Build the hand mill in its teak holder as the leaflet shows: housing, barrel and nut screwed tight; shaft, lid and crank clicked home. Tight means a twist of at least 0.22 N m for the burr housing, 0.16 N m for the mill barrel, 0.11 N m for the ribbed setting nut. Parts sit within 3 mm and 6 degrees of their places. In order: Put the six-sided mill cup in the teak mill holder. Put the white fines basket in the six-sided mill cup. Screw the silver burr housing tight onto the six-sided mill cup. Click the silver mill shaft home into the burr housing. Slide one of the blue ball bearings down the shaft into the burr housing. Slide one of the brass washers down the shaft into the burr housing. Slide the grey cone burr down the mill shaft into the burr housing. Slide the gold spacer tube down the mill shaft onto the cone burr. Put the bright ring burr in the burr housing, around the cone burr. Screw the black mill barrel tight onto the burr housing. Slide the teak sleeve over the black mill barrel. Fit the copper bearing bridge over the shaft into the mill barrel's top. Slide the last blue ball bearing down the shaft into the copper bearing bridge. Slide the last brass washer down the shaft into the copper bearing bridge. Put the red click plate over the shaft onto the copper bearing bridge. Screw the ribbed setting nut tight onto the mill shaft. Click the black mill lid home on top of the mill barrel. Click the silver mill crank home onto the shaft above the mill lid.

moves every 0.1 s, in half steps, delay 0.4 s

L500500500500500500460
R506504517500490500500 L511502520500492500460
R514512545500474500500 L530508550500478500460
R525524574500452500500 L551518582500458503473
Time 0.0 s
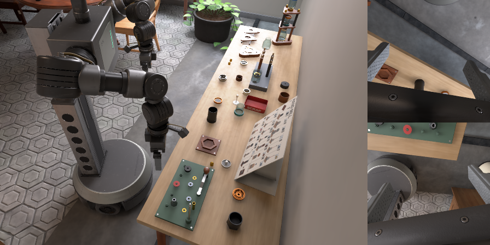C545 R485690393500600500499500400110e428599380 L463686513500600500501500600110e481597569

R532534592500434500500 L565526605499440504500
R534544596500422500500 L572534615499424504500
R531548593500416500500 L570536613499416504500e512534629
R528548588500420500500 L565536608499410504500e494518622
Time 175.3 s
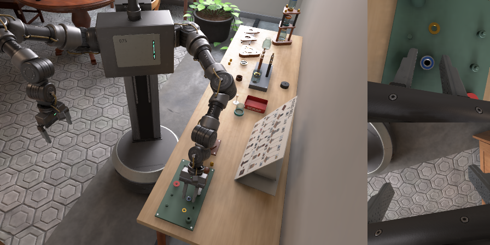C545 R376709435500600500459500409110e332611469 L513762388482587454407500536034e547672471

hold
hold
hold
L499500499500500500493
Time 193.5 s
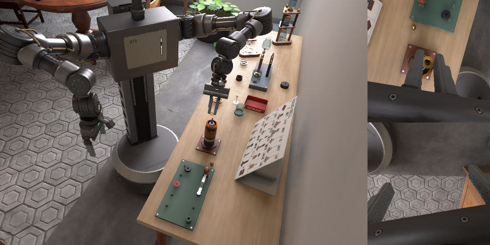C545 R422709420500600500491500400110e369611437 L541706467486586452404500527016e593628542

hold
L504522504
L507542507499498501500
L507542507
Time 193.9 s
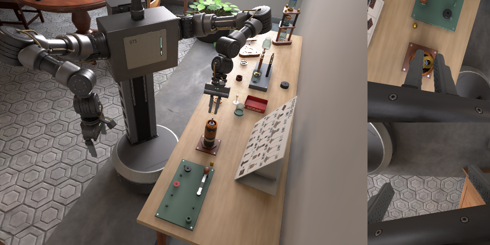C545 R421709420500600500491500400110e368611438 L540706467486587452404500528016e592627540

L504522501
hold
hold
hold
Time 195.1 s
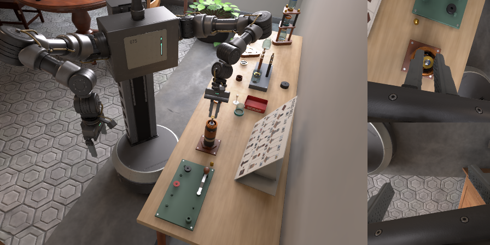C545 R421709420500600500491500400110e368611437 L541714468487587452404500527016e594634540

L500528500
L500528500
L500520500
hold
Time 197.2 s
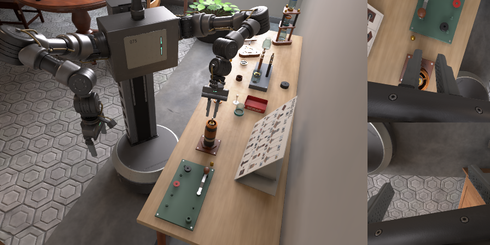C545 R421709420500600500491500400110e368611438 L534703451487587452403500526021e584625527

L437584408499494501500
L437592414
L438596418499496499500
L438600426499496499500
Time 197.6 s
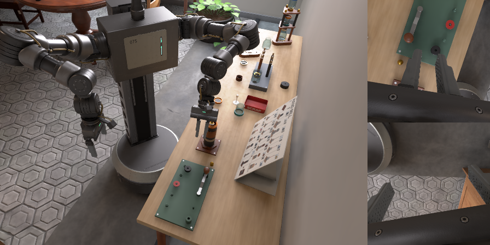C545 R421709420500600500491500400110e369611438 L522715430489587452403500523036e568634507

L438600435
L444596449
L455584469497498500500
L470562487
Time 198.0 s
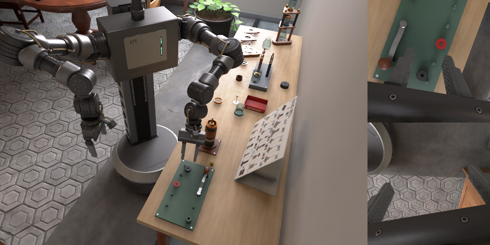C545 R421709420500600500491500400110e368611438 L510733413490587452402500520042e550649493

L486536500
L497514503499500499500
hold
hold
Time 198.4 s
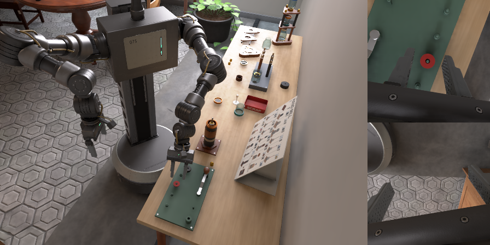C545 R421709420500600500491500400110e368611438 L500750406490587451402500519042e536663488

hold
hold
hold
L501500501
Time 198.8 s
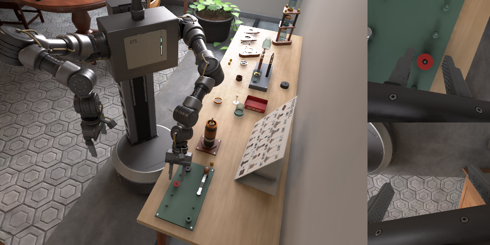C545 R421709420500600500491500400110e368611438 L500751406491587451402501519042e536664488

hold
L501500501
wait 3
L500522500
L501546499
L500554500
L501542499
L501522501
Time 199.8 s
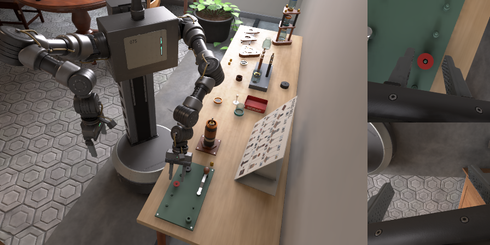C545 R421709420500600500491500400110e368611438 L500752406491587451402500519042e536665488

L501510501
hold
L500500500500500500484
hold
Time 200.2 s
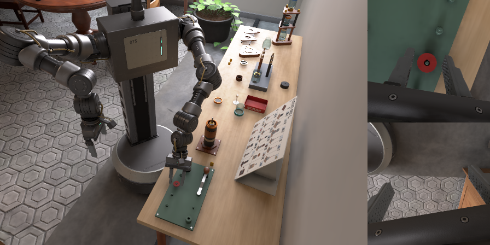C545 R421709420500600500491500400110e368611438 L500761406491587451402500519042e533672488

hold
hold
hold
hold
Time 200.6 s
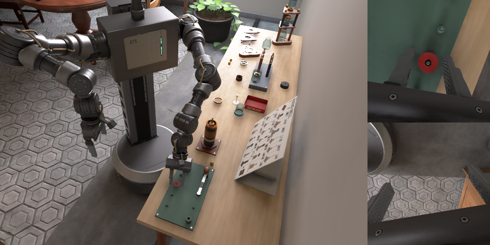C545 R421709420500600500491500400110e368611438 L500761406491587451402500519032e533672488

L501472501500500500496
L504442507
L524418530
L541414561501502501500e590418523
L558412581501504501500
L562416591
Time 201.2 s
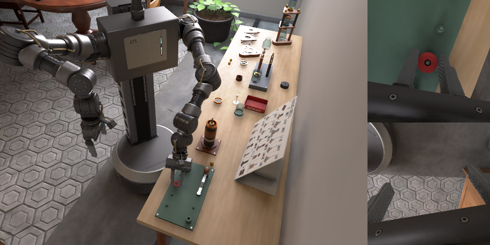C545 R421709420500600500491500400110e368611438 L500758406491587451402501519029e535668488

L563426595501504501500
L563426595500506500500
L568428596501506499500
L568430599503506500500
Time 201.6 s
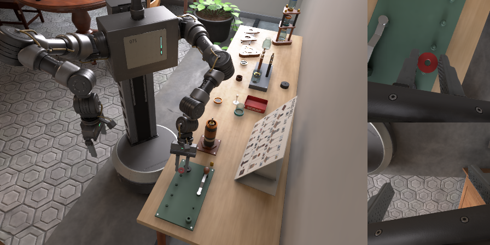C545 R421709420500600500491500400110e369611437 L508741418490587451402500520029e555652495

L569432601e582438591
L570436602501504501500
L569444601500504500500
L566452598500504500500
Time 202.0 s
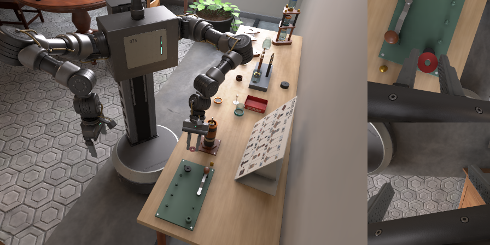C545 R421709420500600500491500400110e369611437 L520727437489586451403501524029e574640510

L559470585
L546490567503502500500
L527504538
L510508516
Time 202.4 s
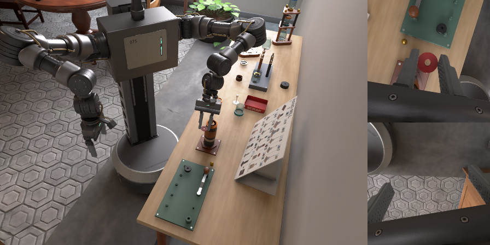C545 R421709420500600500491500400110e368611438 L533715457487586451404500526029e588632530

L501506501
L500502500
hold
hold
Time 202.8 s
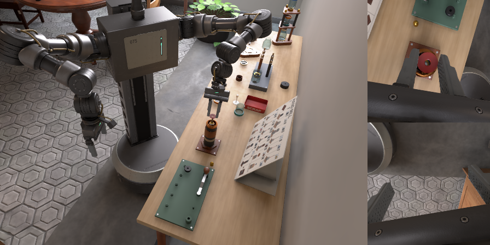C545 R421709420500600500491500400110e368611438 L541712468486587452404500527029e594632540

L500504500
L500508500e499498499
L500514500
L500514500
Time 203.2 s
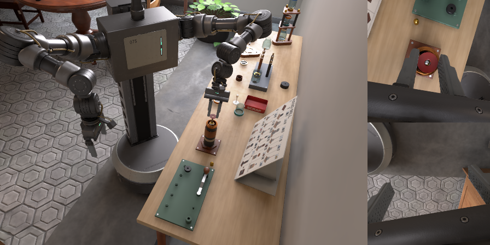C545 R421709420500600500491500400110e368611438 L541713468486587452404500527029e594632540

L500518500
L500520500
L500522500
L500524500
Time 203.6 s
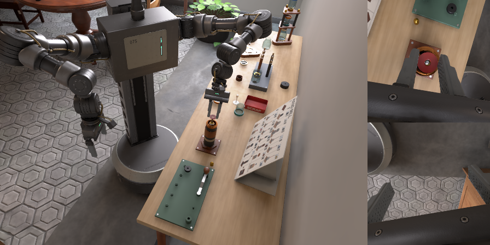C545 R421709420500600500491500400110e368611438 L541715468486587452404500527029e594633540

L500526500
L500528500
L499520501
hold
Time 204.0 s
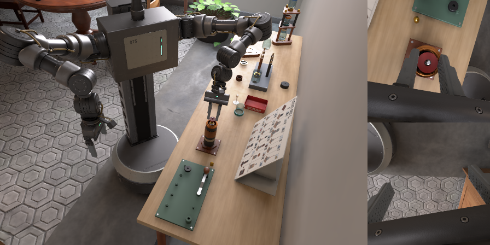C545 R421709420500600500491500400110e368611438 L541719468486587452404500527029e594636539

hold
L500500500500500500510
L500500500500500500507
hold
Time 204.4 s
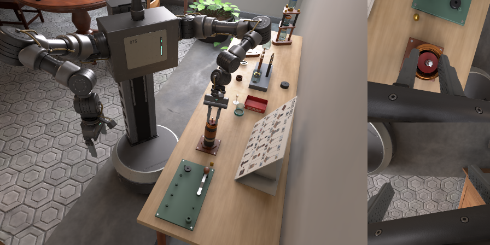C545 R421709420500600500491500400110e368611438 L541723468486587452404500527029e594639538

hold
L501496501
L501462501
L499426496500498500500
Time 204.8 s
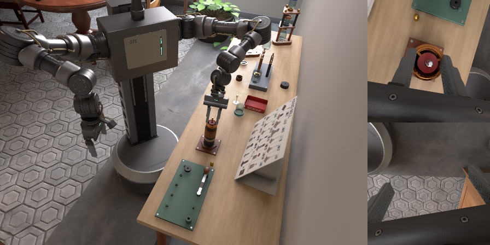C545 R421709420500600500491500400110e368611438 L541723468486587452404500527036e594639538

L486410477506486500500e463420474
L470430456514470497500e432416429
L454488431523448497500e394442374
L445550416530432499500
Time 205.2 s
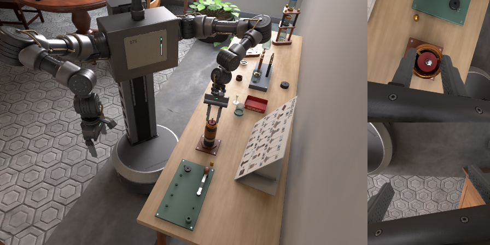C545 R421709420500600500491500400110e368611438 L541716468486587452404500527036e594634540

L444592418535422502500
L445602425537416506507
L446606432534414511500
L445608433530416516500
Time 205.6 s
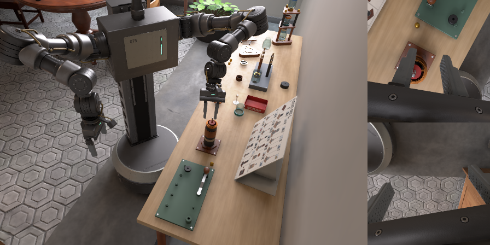C545 R421709420500600500491500400110e368611438 L534712456500593462400499497036e577624519

L445610433525424517500
L448606436520438517500
L455594446513458513500
L468576459507476507500
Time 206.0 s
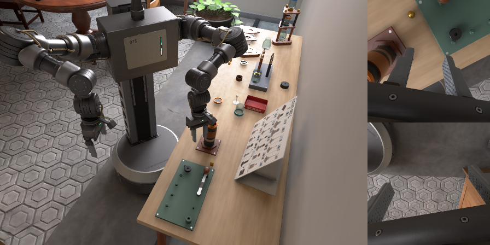C545 R421709420500600500491500400110e369611437 L523732442507599488418499443043e551640495

L483546474500490503500
L494524489
hold
hold
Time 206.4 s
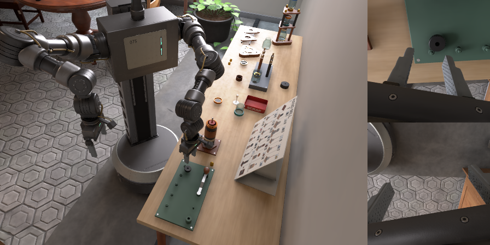C545 R421709420500600500491500400110e368611438 L514751431500600501440501420043e529659486

hold
hold
L501524499
L501546499
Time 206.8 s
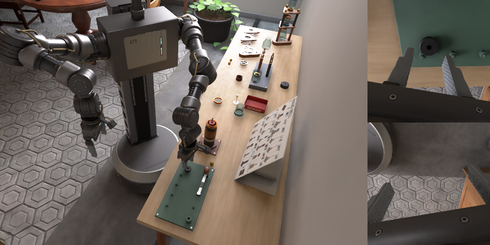C545 R421709420500600500491500400110e368611438 L513754430500600500442500419043e526662486

L500554500
L501542499
L501524499
hold
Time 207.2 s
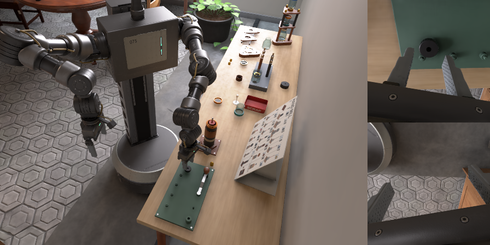C545 R421709420500600500491500400110e368611438 L513758429500600500442500419043e525665486

hold
hold
L500500500500500500481
hold
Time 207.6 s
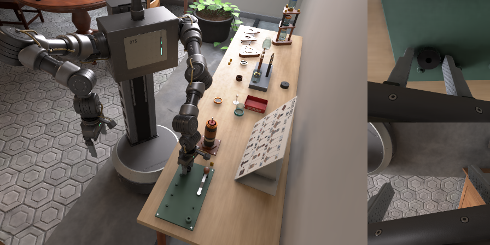C545 R421709420500600500491500400110e368611438 L513764429500600500441500419043e522670486

hold
hold
hold
L501500501500500500491
hold
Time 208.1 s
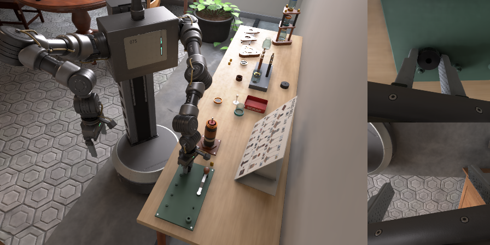C545 R421709420500600500491500400110e368611438 L513764429500600500441500419031e522670486

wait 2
L501474501500492500500
L501446504500478500500
L506418511500452500500
L513410521501430499500e558438507
L521412527500416500500e569428510
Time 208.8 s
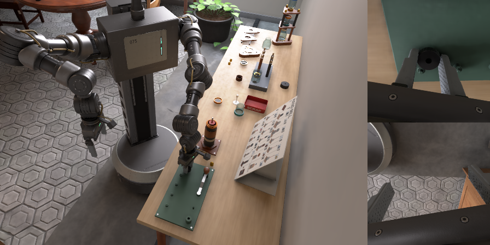C545 R421709420500600500491500400110e368611438 L514764429500600500442500419030e523669486

L524422533501410501500e566426516
L525432537501408501500e559428520
L525442540501408501500e552440521
L527446538500410500500e549444524
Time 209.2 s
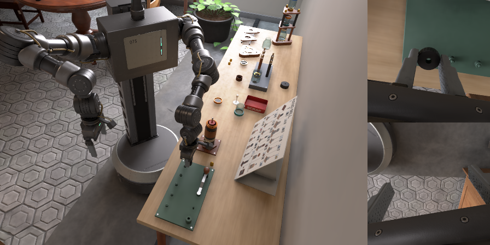C545 R421709420500600500491500400110e368611438 L516746432501600499481500402030e534657487

L528446537500410500500e547444527
L528450540501408501500e547448530
L528452543501408501500e545452531
L531454545501408501500e545452534
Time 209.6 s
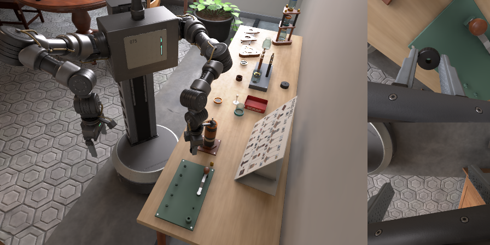C545 R421709420500600500491500400110e368611437 L520735439500600499535499406030e546644492

L534454545501410501500e544456535
L537452548501410501500e547456541
L538454555500410500500e551462545
L544454564500410500500e559466554
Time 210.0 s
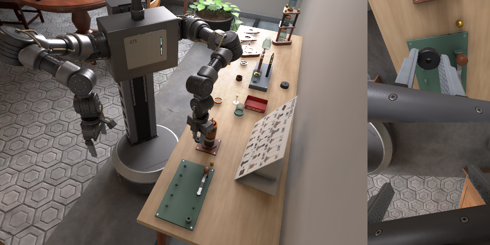C545 R421709420500600500491500400110e368611438 L525725447500600499583500444030e555634498

L549458569500416500500e558462561
L549476567501438501500e552470558
L539494557503462500500
L523506534
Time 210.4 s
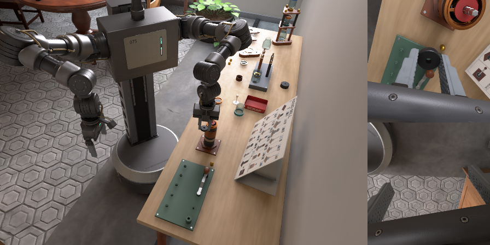C545 R421709420500600500491500400110e368611437 L532716457500600499600500502030e565626508

L510508513500494500500
hold
L500502500500500500500
hold
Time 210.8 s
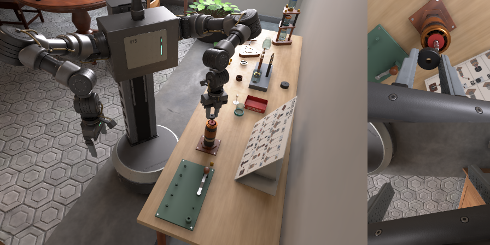C545 R421709420500600500491500400110e368611438 L541712469500600500592500539030e574622517

hold
L500504500
L500510500
L499516501
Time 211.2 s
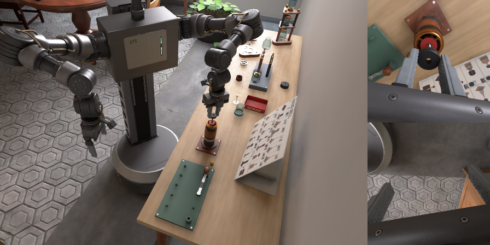C545 R421709420500600500491500400110e368611438 L542713470500600500592500540030e575623517

L499520501
L499522501
L500524500
L500528500
